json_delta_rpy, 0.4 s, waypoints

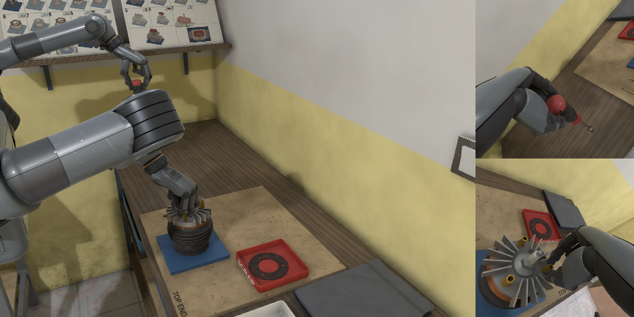R 481 -19 168, -1 0 -100, 66 -75 -1, 0, tips 17 35 124, 25 58 125, 6 45 65, -13 42 57. L 499 448 398, 0 0 -100, -94 34 0, 20, tips 16 -28 124, 25 -67 125, 6 -60 123, -14 -43 57. Base. Camera 223 -862 738, 40 81 -43, 89 -45 -2

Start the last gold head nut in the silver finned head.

{"right": {"position": {"x": -0.4, "y": -0.4, "z": 0.1}, "grip": 0.09, "thumb": {"thumb_x": -0.1, "thumb_y": -5.9, "thumb_z": 0.5}, "index": {"index_x": 0.3, "index_y": 6.4, "index_z": 0.1}, "middle": {"middle_x": 0.0, "middle_y": 0.0, "middle_z": -0.1}, "ring": {"ring_x": 0.1, "ring_y": 0.0, "ring_z": -0.1}}, "left": {"position": {"x": -0.4, "y": -0.4, "z": 0.6}, "grip": 0.05, "thumb": {"thumb_x": 2.8, "thumb_y": -14.1, "thumb_z": -3.8}, "index": {"index_x": -1.0, "index_y": 12.5, "index_z": -4.0}, "middle": {"middle_x": -1.0, "middle_y": 1.7, "middle_z": -0.7}, "ring": {"ring_x": 0.1, "ring_y": -0.1, "ring_z": 0.0}}}
